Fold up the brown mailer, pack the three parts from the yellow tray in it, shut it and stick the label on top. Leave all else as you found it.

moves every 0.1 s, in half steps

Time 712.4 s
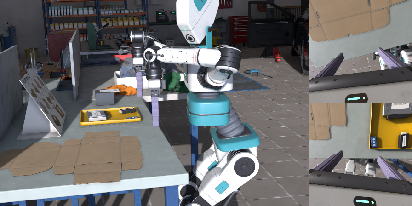C513 R481605743500600500499500600128e487551816 L498616659500600500499500600128e565552625

hold
R500496500 L500496500
R500488500e500488500 L500488500e500488500
R500474500e500474500 L500476500e500474500
R500464500e500464500 L500464500e500464500
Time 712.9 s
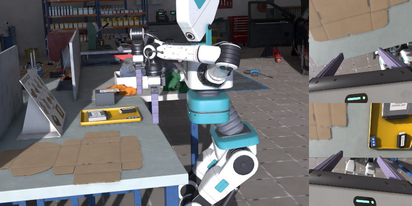C513 R481600743500600500499500600128e487548816 L498612659500600500499500600128e565550625

R500454500e502458499 L500454500e501458502
R500454500e501458498 L500454500e501458502
R502456499e499460498 L500456500e500460500
R500460500e500460500 L500458500e500460500
R500462500e500460500 L500460500e500460500
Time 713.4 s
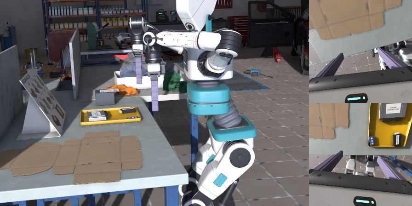C513 R481589743500600500499500600128e488537816 L498601659500600500499500600128e565538625

R500460500e500460500 L500460500e500460500
R500462500e500460500 L500464500e500462500
R500462500e500462500 L500464500e500462500
R500462500e500462500 L500462500e500462500
R500462500e500462500 L500460500e500460500
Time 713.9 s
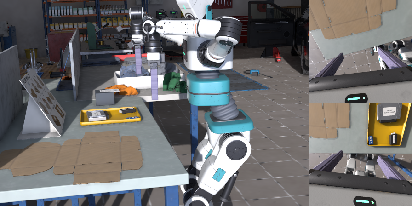C513 R481577743500600500499500600128e488526816 L498589659500600500499500600128e565527625

R500464500e500462500 L500462500e500462500
R500462500e500462500 L500462500e500462500
R500462500e500462500 L500464500e499462498
R500462500e498460501 L500462500e499460498
R500466500e499460502 L500466500e499460498
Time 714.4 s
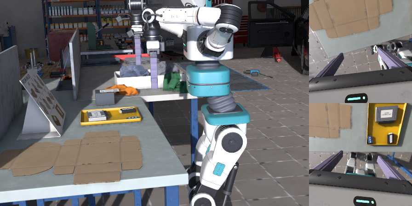C513 R481567743500600500499500600128e488515816 L498578659500600500499500600128e565516625

R500474500e499468502 L500474500e499468498
R500488500e498484501 L500486500e499484498
L500496500
L500500500
hold
hold
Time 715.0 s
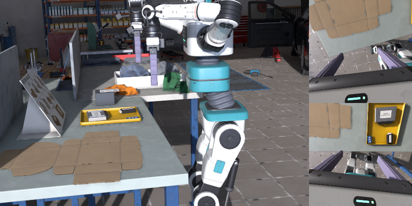C513 R481564743500600500499500600128e487511816 L498576659500600500499500600128e565512625

R500498500
B500500498
B500500492
B500500484
B500500476
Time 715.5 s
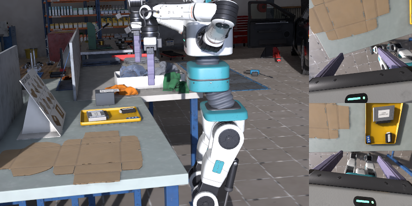C513 R480564746500600500502500600128e489511818 L495576662500600500502500600128e562512625

B500500469
L498500501 B500500462
B500500455
R499500502 L499500502 B500500448
B500500442
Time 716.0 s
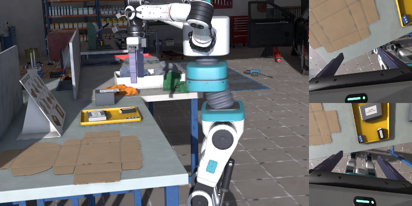C513 R479564762500600500519500598128e499511831 L479576677500600500519500598128e541512628

B500500437
B500500432
B500500428
B500500425
B500500422
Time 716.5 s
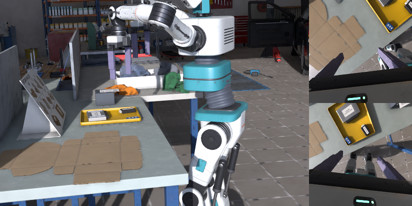C513 R484564787500600500545500589128e521511848 L461576705500600500545500589128e508512642

B500500420
B500500419
B500500418
L501498502 B500500418
B500500420
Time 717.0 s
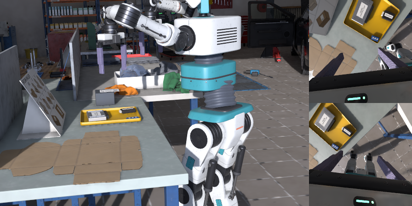C513 R497564813500600500570500571128e552511859 L450576742500600500570500571128e475512667

L500500500 B500500422
B500500424
B500500428
B500500432
B500500436
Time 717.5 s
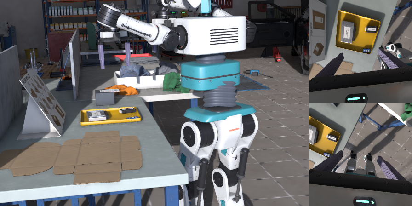C513 R514564830500600500586500551128e581511861 L450576774500600500586500551128e453512699

B500500441
B500500447
B500500454
L499500498 B500500461
B500500468
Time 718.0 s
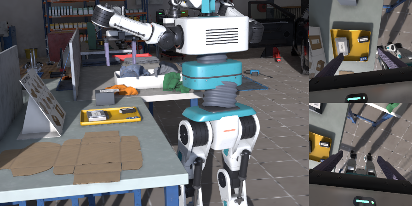C513 R529564840500600500594500533128e601511857 L456576797500600500594500533128e444512723

B500500475
B500500482
R498500499 L498500499 B500500490
hold
hold
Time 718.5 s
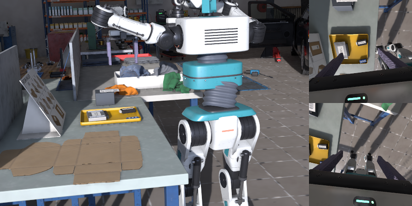C513 R534564842500600500596500528128e606511855 L458576804500600500596500528128e442512730

hold
hold
hold
B496500500
B488500500
B477500500
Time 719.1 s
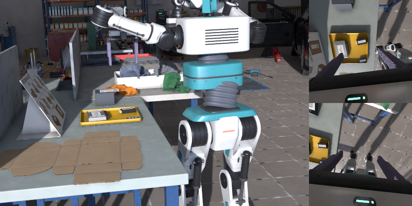C513 R534565840500600500596500528128e607511853 L459576801500600500596500528128e443512728

B468500501
B460500501
B453500501
B446500501
B441500501
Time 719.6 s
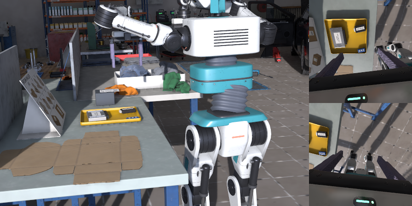C513 R540564818500600500596500528128e613511831 L465576779500600500596500528128e450512705

B437500501
B434500501
B432500502
B432500502
B434500501
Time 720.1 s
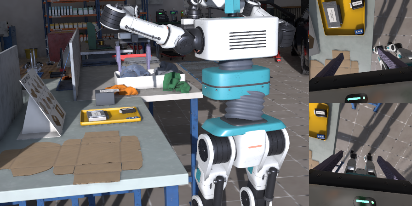C513 R551564779500600500596500529128e623511796 L476576739500600500596500529128e460512669

B437500501
B441500501
B446500501
B452500501
B459500501
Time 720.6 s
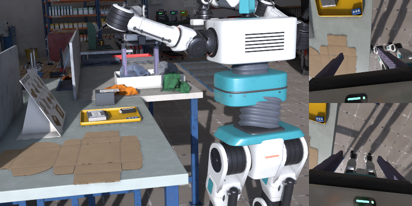C513 R560564749500600500596500529128e632511766 L484576710500600500596500529128e469512638

B467500501
B476500501
B486500500
hold
hold
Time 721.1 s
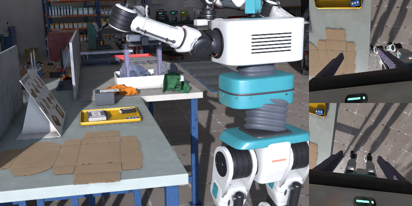C513 R562564741500600500596500529128e635511755 L487576701500600500596500529128e473512627

hold
hold
hold
hold
hold
hold
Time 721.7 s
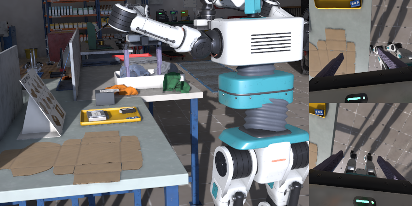C513 R562564741500600500596500529128e635511755 L487576701500600500596500529128e473512627

B500500505
B500500512
B501500520
B501500527
L499500498 B500500535
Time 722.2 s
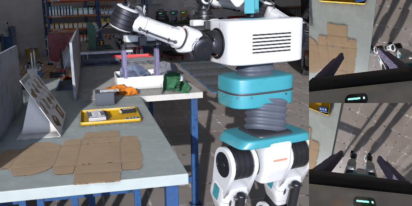C513 R557564739500600500594500535128e629511757 L484576695500600500594500535128e474512620

B500500542
B501500548
R498500499 B501500554
B501500560
L499500498 B501500565
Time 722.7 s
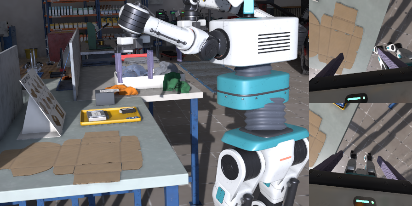C513 R542564729500600500585500552128e609511761 L479576672500600500585500552128e484512596

B501500570
B501500574
B501500577
B501500579
B501500580
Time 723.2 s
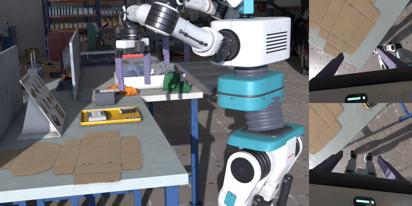C513 R522564707500600500565500576128e579511759 L481576633500600500565500576128e506513566

B501500581
B501500582
B501500582
B501500580
B501500578
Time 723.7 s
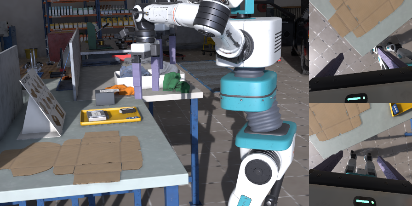C513 R511564680500600500538500592128e548511747 L494576597500600500538500592128e539513541

B501500575
B501500571
B501500567
B501500563
B501500557
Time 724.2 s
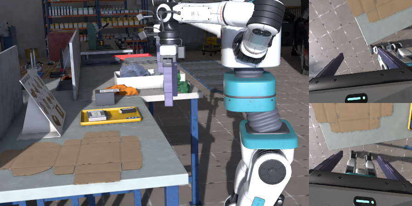C513 R508564656500600500513500599128e526511730 L513576571500600500513500599128e572513529

B501500551
B501500545
B501500538
B500500531
B500500523
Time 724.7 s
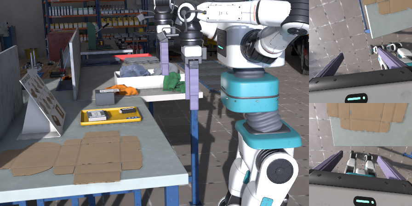C513 R509564642500600500498500600128e515511717 L527576559500600500498500600128e593513526

R501500502 L499500502 B500500515
R499500502 B500500508
hold
hold
hold
hold
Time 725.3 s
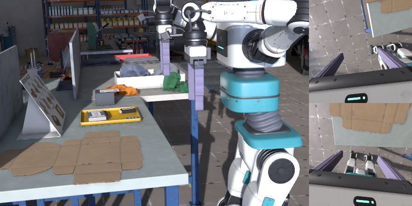C513 R509564641500600500496500600128e513511715 L529576558500600500496500600128e597512526

R505502496497502497500
R513504488494506493500
R522506481491508490500e499502504
R530506475487512485500e500500508
R539504468484518480500e498506513
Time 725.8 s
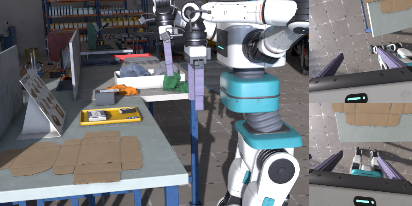C513 R515565636509599491505508600128e513512716 L529576558500600500496500600128e597512526

R547502461480522475500e496510514
R556498455478526469500e496510516
R560492449479532462500e495514520
R565480444476536455500e495516518
R566468441477542448500e495518524
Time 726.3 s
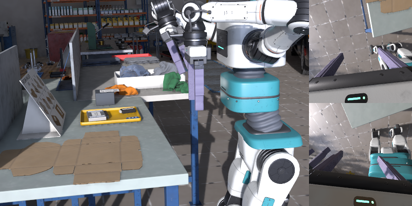C513 R531563622536587465539520590128e512515720 L529576558500600500496500600128e597512526

R561456438479546442500e495518524
R554442436482550432500e495520526
R540430438484556425500e495522526
R524418439489558418500e496524530
R502412443491560411500e498522528
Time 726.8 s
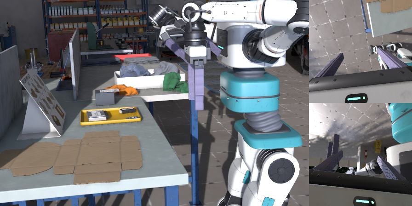C513 R542544606555546431582485555128e511519726 L529576558500600500496500600128e597512526

R474414447495562404500e499524532
R449422454498562399500e499528532
R431436462500560400500
R420460467502556408500
R417486472503554418500
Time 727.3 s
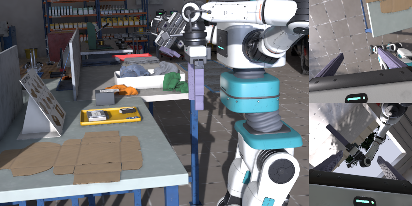C513 R526528594530506405553416511128e511525733 L529576558500600500496500600128e597512526

R415512481505554424500
R414540492508554427500
R414566506515554429500e500512506
R420590519520554432500
R431612535525554434500
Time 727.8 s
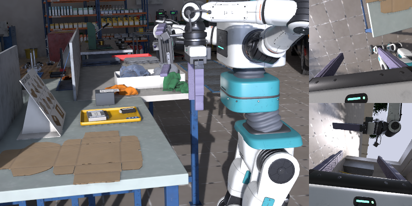C513 R503545595484515403485402487128e510530736 L529576558500600500496500600128e597512526

R444624550528552438500e500514506
R461634566531550443500
R479638579534550446500
R497634588536548452500e500506500
R510628597539544455500e499510504
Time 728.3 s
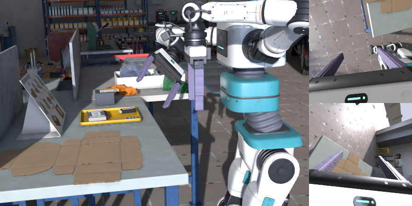C513 R497582616461558428432430481128e510533738 L529576558500600500496500600128e597512526

R522616604540540459500e500508500
R531604608540536465500e500508500
R538590608540532472500e500504500
R541572605539528476500e499504498
R541558598536526479500e499504498
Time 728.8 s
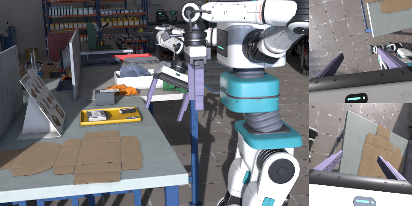C513 R505605642465586463411457485128e511536739 L529576558500600500496500600128e597512526

R541546590532522482500e499506498
R536534581529518485500e500502500
R530524568526514488500e499504498
R524516555522510491500
R518510541517506493500
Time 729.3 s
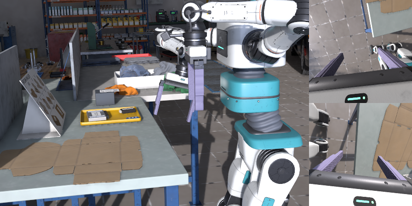C513 R515614665473596494404473491128e511538740 L529576558500600500496500600128e597512526

R512506528512504497500
R506502515
R503500503502502499500
R500500500
hold
hold
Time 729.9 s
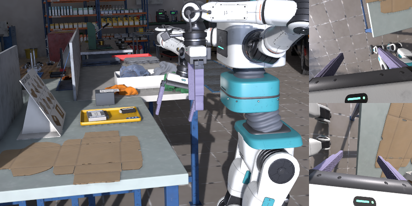C513 R516615668474597498404474492128e511537739 L529576558500600500496500600128e597512526

hold
L498502499501498502500
L491506498503496503500
L484510496507492504500
L475516493510490505500e496536487
L469524492512486507500e493550483
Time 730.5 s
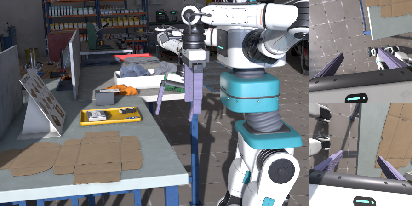C513 R516615668474597498404474492128e511537739 L526578557497600505490495599128e597517524

L461532495515484508500e491558484
L453538497517482508500e485564486
L446544501519482507500e478570488
L440552509519482507500e468574491
L433560520516482506500e459582495
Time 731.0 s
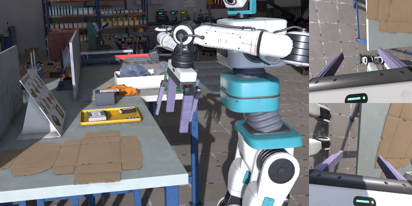C513 R516615667474597498404474492128e511537739 L512590557488597520475477594128e591535520

L426564532516484504500e446580501
L421568544516488504500e436570510
L415566558511492503500e426564517
L417566572507496502500e413562530
L414560583e409550537
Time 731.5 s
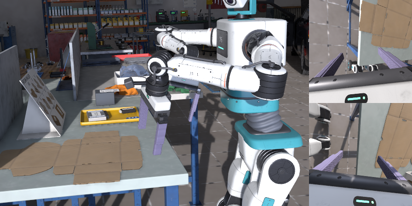C513 R516615667474597498404474492128e511537739 L490608570484594531466465588128e571556524

L416554591499502504500e407534544
L418546597493504506500e403524553
L420536598488506508500e405512559
L424526597484508511500e406498565
L428518590481510514500e413486567
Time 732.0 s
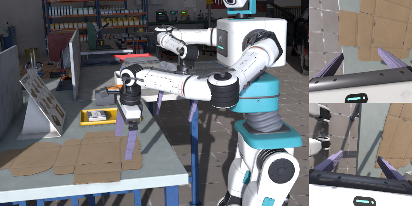C513 R516615668474597498404474492128e511537739 L468620596481595525472471592128e544561540

L434508582480512516500e423476566
L438498572478510517500e430470568
L441492561476510519500e442470565
L444488552479510521500e451466560
L452482543480508518500e461466553
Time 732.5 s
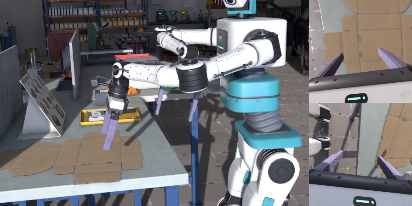C513 R516615668474597498404474492128e511537739 L451620615469595507485488598128e525553558

L458480535482508518500e470470546
L466482527486506515500e478474538
L475484520489504512500e484480530
L483488513492504509500e492490517
L490494507497502505500e498496507
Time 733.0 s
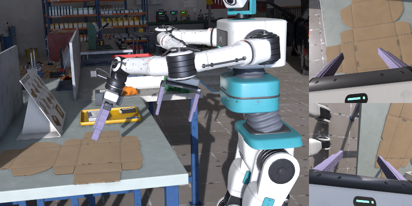C513 R516615668474597498404474492128e511537739 L442615622458591497491499600128e519547568

Le500496500
hold
hold
hold
L472510510500500500460
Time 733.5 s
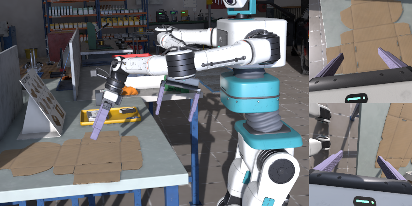C513 R516615668474597498404474492128e511537739 L441615622457590496491500600128e519547568

L440524522500500500460
L431532526499500498460
L432534524500500500460
L445546518500500500465
L460560514
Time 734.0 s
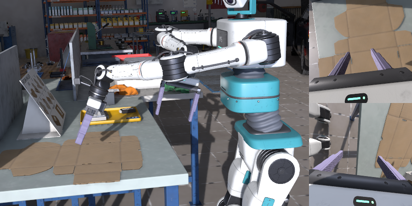C513 R516615668474597498404474492128e511537739 L425624628459591496491500600069e514552588

L478572509
L492574502
L498556499
L498534501
L501524502
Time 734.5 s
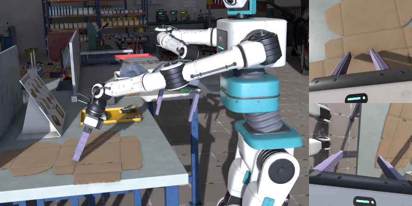C513 R516615667474597498404474492128e511537739 L422639629458591496491500600070e516561599

L502524499
L510524499499500498500
L522524498500500494500
L539524497501500489500e499500469
L551524496500500485500
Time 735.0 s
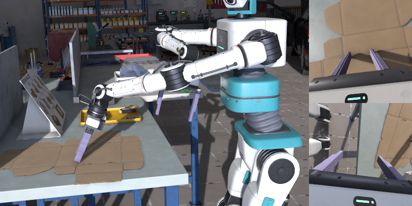C513 R516615668474597498404474492128e511537739 L424640629458591497491500600070e516561595

L561526495501500483500
L573526493500500479500
L585526492502500477500
L593526492502500477500
L600528492500498473500e509502460
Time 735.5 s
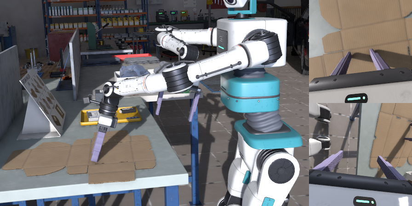C513 R516615668474597498404474492128e511537739 L441641628470595498492500600069e517560582

L604528493502498470500e510502462
L604528493502500472500e510508464
L600528492502500472500
L591528492500500473500
R498504501500500500460 L581526493501500475500
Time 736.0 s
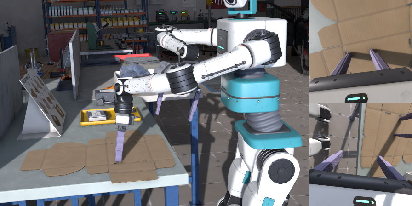C513 R516615668474597498404474492128e511537739 L462641627485599499492500600069e520559572

R499522498499500498460 L571526494502500479500
R502540493501500496460 L560526493501498483500
R502548493501500496500 L548526494500500487500
R502548493501498496460 L540526495500500487500
R502548493501500496460 L526524495
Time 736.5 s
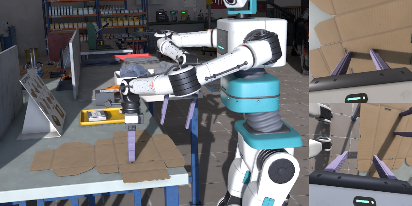C513 R517625666477597498403477492087e510544738 L475641627497600500491500600070e522560568

R502544493499500496468 L513522496
R499526496
R500510500499500498500
L509520495
hold
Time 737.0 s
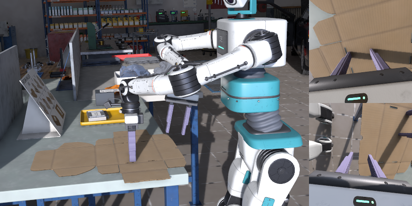C513 R517631666479598498403479492055e510548737 L475641627499600500491500600069e522560568

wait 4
R498500499
hold
R498500499
hold
hold
R490522509498496515500
R480542518498490530500
